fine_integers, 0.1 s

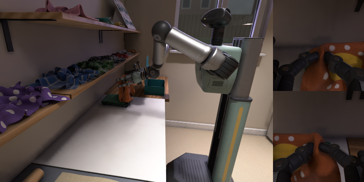R 642 -125 967, 94 15 -30, 15 -99 -1, 3, tips 0 -14 145, 23 82 144, 0 7 144, -23 78 145. L 642 -10 966, 94 -14 -30, -14 -99 1, 3, tips 0 16 145, 23 -78 145, 0 -5 145, -23 -78 145. Base. Camera 358 1086 1268, 16 -93 -32, -98 -17 2
64245,-12453,96678,-24564,-1847,-17932,279,0,-1391,14452,2303,8249,14357,0,657,14444,-2303,7760,14547,64150,-975,96646,24570,-1660,17975,290,0,1580,14461,2303,-7763,14528,0,-480,14450,-2303,-7827,14512,0,0,0

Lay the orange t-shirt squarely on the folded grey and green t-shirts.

64449,-12452,96272,-24564,-1856,-17935,0,0,109,13752,2303,8260,14349,0,-1244,13443,-2303,7750,14555,64392,-960,96260,24571,-1656,17975,0,0,70,13834,2303,-7754,14535,0,1402,13419,-2303,-7853,14511,-1,1,-3
